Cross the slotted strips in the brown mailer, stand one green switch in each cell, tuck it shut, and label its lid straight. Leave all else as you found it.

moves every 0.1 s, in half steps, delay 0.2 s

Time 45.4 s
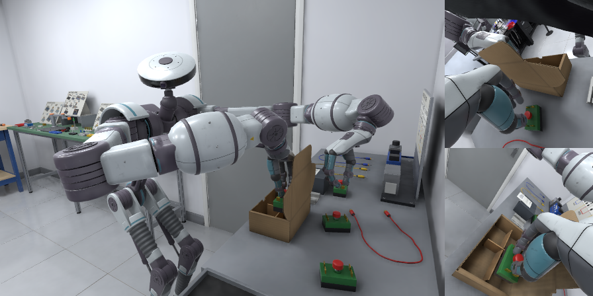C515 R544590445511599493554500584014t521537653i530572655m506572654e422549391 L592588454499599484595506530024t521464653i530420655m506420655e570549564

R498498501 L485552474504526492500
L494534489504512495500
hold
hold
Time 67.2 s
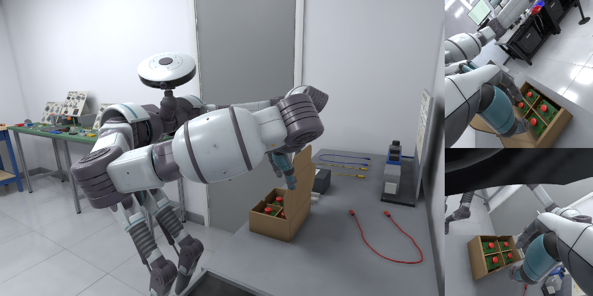C515 R540571423527593526480479596043t521526654i530589654m506589655e430554393 L559577476502598478582511557043t521474653i530411655m505411655e574547608

L544474509488526501500e502504476
L540492510491522502500
L535496507491520502500
L528508501494520502500
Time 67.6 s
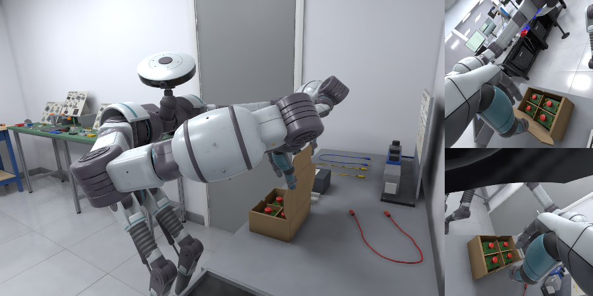C515 R540570423528593526480479596043t521526654i530589654m506589655e430553393 L569568478494595469591518537043t521474653i530411655m505411655e574549605

L520516493496514501500
L510522483
L502518483
hold
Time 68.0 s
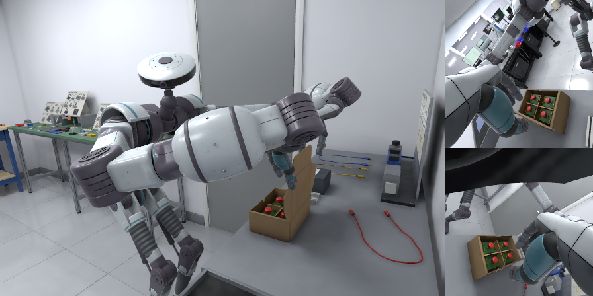C515 R540570423528593526480479596043t521526654i530589654m506589655e430553393 L576568479487592464595522521043t521474653i530411655m505411655e575551600

L499502498
L498500501500502500500
hold
L500500500500500500500
